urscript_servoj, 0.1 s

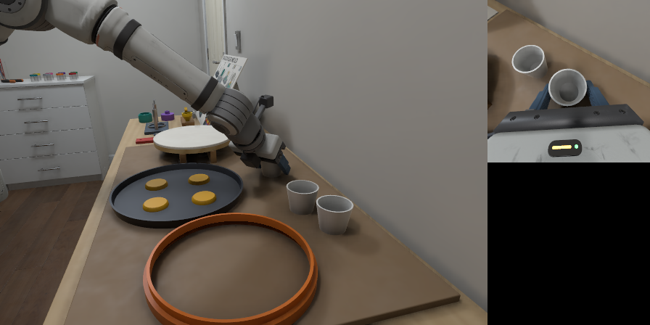R joints -8 59 69 61 36 85, 818 224 33, 38 58 -72, 84 -55 0, 66. Torso joints 470. Camera 787 -482 316, -5 93 -36, 100 4 -3
servoj([-0.1408, 1.0358, 1.1959, 1.0653, 0.6332, 1.4840])
rq_move(102)
set_torso([0.470])

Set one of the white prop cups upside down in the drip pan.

servoj([-0.1409, 1.0368, 1.1945, 1.0645, 0.6337, 1.4849])
rq_move(109)
